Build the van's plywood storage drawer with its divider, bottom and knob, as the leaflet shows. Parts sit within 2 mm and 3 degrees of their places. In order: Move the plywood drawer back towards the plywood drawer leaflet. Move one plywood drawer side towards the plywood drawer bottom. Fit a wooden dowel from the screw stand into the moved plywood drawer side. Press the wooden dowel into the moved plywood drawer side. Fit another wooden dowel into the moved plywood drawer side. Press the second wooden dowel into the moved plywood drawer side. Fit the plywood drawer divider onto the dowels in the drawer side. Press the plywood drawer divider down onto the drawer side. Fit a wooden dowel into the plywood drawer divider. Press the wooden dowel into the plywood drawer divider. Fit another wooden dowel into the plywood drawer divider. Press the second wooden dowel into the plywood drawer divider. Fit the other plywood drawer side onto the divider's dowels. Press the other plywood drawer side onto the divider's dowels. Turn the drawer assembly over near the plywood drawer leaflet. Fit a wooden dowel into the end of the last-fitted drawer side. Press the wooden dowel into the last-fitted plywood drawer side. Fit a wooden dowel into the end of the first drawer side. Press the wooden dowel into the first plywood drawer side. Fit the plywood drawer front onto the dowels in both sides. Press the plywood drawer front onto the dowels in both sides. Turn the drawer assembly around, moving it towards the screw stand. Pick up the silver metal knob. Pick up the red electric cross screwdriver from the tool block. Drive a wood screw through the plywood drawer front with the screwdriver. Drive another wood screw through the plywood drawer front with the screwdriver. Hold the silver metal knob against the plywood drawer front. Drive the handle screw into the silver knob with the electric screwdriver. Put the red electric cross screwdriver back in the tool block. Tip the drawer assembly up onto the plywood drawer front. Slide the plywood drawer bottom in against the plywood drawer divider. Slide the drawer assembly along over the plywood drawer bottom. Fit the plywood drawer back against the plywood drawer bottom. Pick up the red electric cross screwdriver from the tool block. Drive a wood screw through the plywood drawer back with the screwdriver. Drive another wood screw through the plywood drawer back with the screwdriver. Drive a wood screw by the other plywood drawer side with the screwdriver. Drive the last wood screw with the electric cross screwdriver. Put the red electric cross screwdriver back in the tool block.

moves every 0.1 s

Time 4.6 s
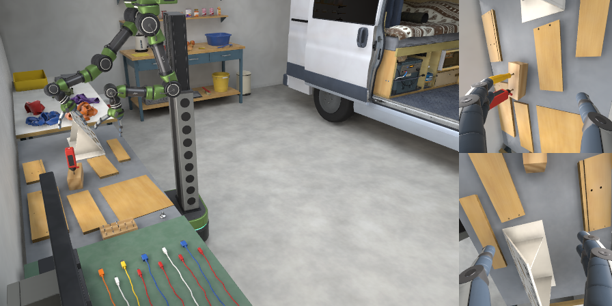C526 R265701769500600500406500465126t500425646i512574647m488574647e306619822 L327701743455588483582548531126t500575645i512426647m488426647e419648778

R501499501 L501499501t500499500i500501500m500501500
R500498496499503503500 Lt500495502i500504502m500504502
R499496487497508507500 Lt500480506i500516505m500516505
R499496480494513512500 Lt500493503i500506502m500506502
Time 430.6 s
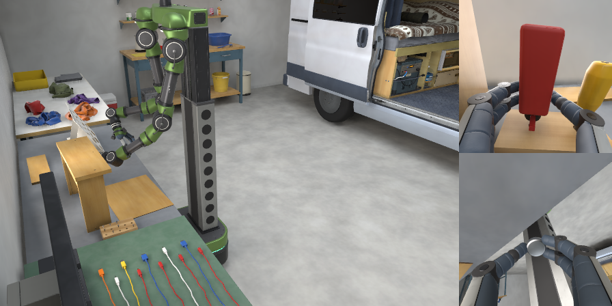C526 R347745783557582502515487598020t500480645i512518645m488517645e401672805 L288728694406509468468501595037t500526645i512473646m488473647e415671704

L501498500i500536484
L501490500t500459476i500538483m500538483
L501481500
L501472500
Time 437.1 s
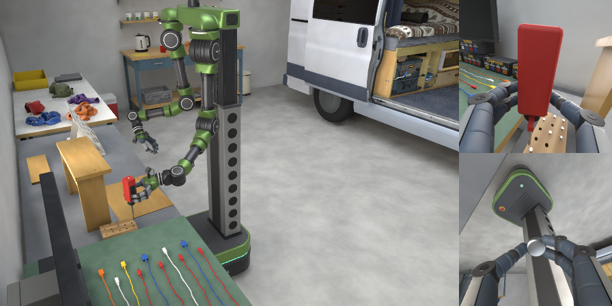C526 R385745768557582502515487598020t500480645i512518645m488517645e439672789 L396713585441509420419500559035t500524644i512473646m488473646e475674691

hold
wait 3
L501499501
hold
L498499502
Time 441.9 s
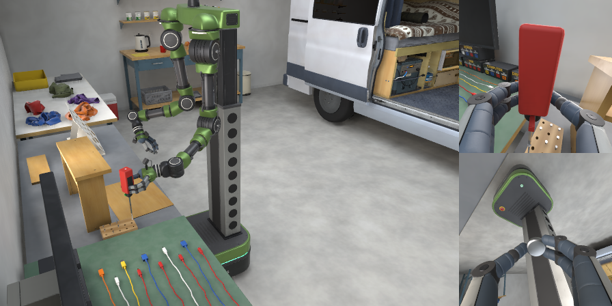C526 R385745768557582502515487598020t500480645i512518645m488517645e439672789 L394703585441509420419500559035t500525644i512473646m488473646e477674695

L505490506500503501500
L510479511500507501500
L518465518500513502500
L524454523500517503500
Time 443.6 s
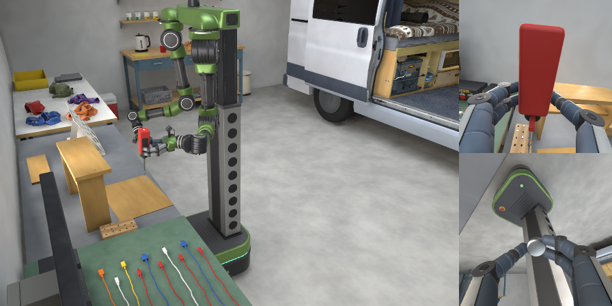C526 R385745768557582502515487598020t500480645i512518645m488517645e439672789 L412666604411502455455494589035t500525644i512473646m488473646e476673699

B509482500
B516470500
B521460500
B525452501
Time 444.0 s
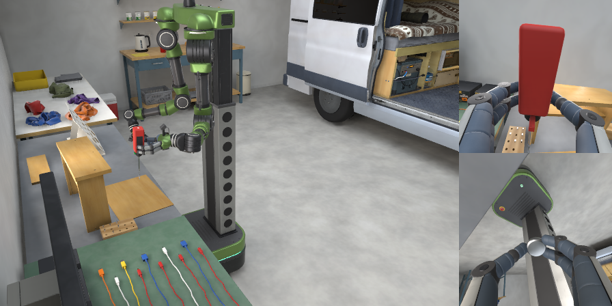C526 R375744775557582502515487598020t500480645i512518645m488517645e427672797 L402666611410502455455494589035t500525644i512473646m488473646e465673707

B528447501
B528447500
B527449500
B524454501
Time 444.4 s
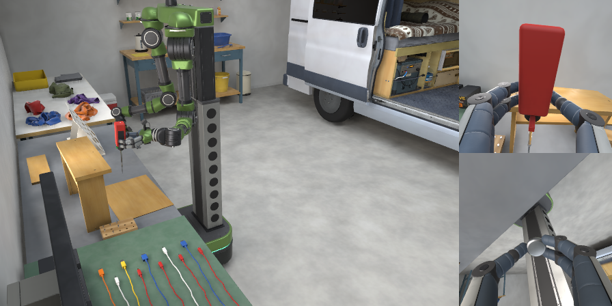C526 R354745788557582502515487598020t500480645i512518645m488517645e406672811 L381666625411502455455494589035t500525644i512473646m488473646e443673721

B520461501
B515471500
B509483500
hold
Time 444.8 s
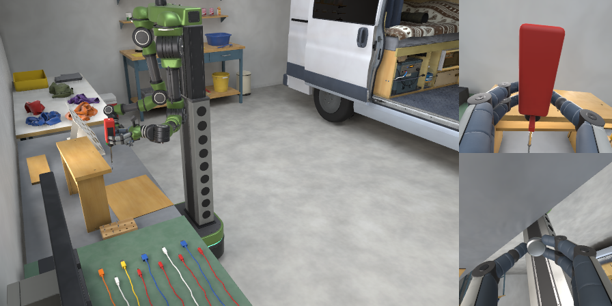C526 R339745799557582502515487598020t500480645i512518645m488517645e393672820 L366666635411502455455494589035t500525644i512473646m488473646e431673730

hold
hold
hold
hold
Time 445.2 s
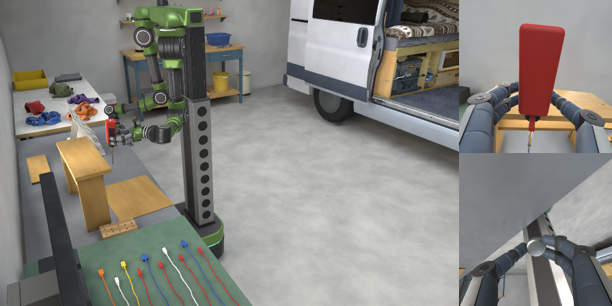C526 R341744797557582503515487598020t500480645i512518645m488517645e393672819 L368666633411502455455494589035t500525644i512473646m488473646e431673729

hold
hold
hold
hold
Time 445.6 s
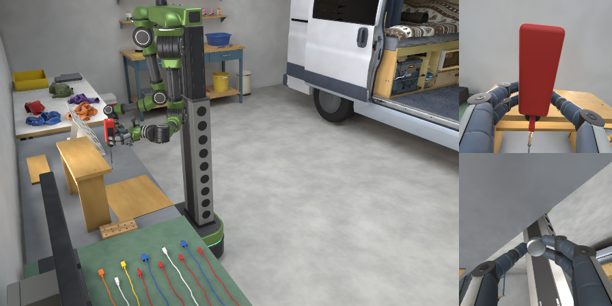C526 R340745798557582502515487598020t500480645i512518645m488517645e393672820 L367666635411502455455494589035t500525644i512473646m488473646e431673729

L500491509500501499500
L496481520500503499500
L488469534500506497500
L481461543499508497500
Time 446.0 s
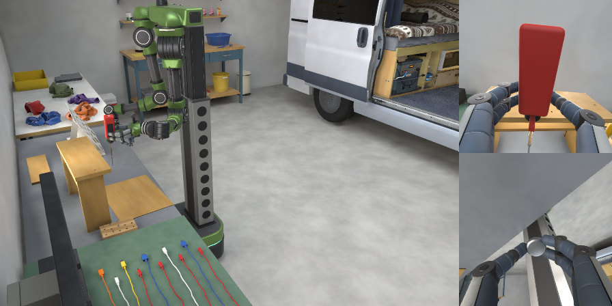C526 R340745798557582503515487598020t500480645i512518645m488517645e393672819 L365661640409504458458494590035t500525644i512473646m488473646e431673732

L469458549499510496500
L460459549499511496500
L451463548499511496500
L446467545499511497500
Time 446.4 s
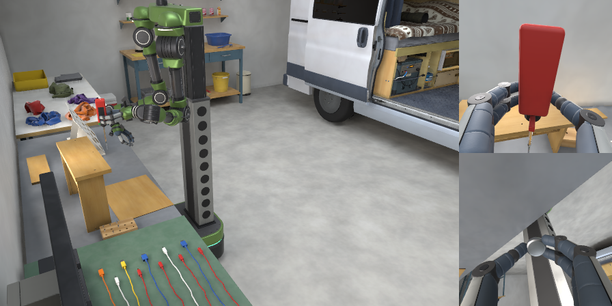C526 R340745798557582502515487598020t500480645i512518645m488517645e393672819 L354649655406508467467497594035t500525644i512473646m488473646e434673734

L442472544499512498500
L438475542499512499500
L435481539499512500500
L433486535499511500500
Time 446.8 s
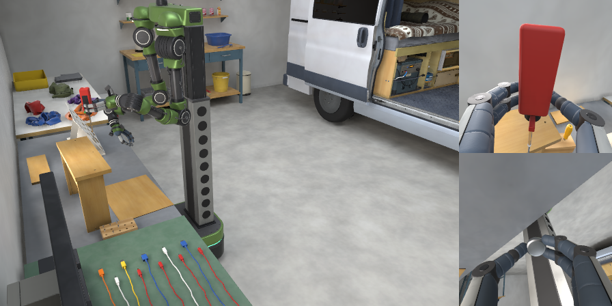C526 R340745798557582502515487598020t500480645i512518645m488517645e393672819 L330639671402511482482499598035t500525644i512473646m488473646e433674725

L434496526499510501500
L439504516499509501500
L457512508
L476514503500504501500
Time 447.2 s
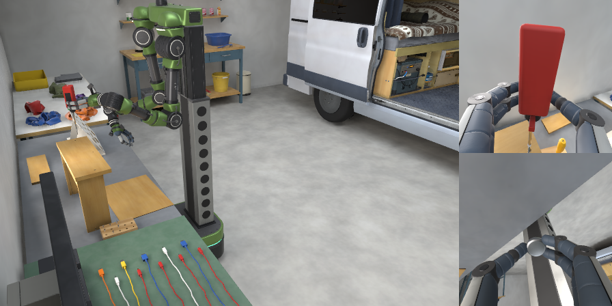C526 R340745798557582502515487598020t500480645i512518645m488517645e393672819 L309639679401510492492500600035t500525644i512473646m488473646e424673716

L491512501
L498506500
hold
hold
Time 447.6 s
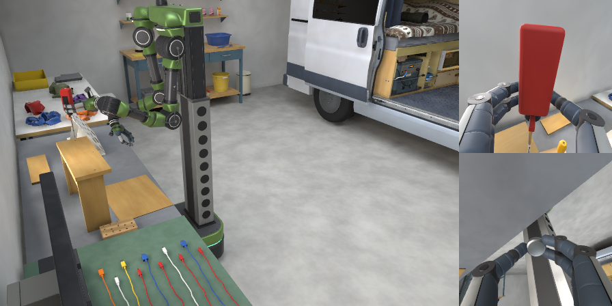C526 R340745798557582502515487598020t500480645i512518645m488517645e393672819 L306642679401509494494500600035t500525644i512473646m488473646e423673715

hold
L500503501
L500507501
L501509501
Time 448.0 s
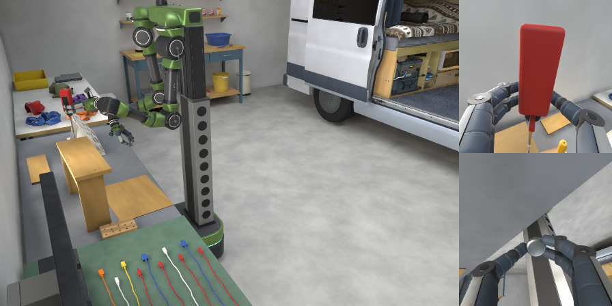C526 R340745798557582502515487598020t500480645i512518645m488517645e393672819 L306644679401509494494500600035t500525644i512473646m488473646e423673716

L501508501
L501507501
L501506501
hold
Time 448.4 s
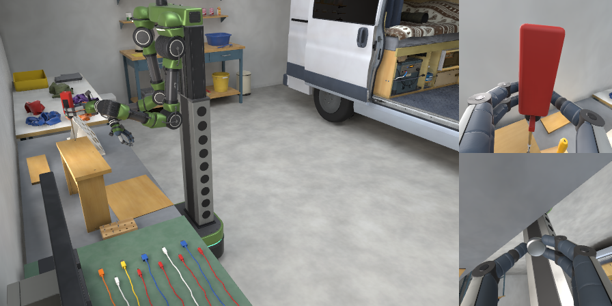C526 R340745798557582502515487598020t500480645i512518645m488517645e393672819 L306647679401509494494500600035t500525644i512473646m488473646e424673716

hold
hold
L501502500
L501505500
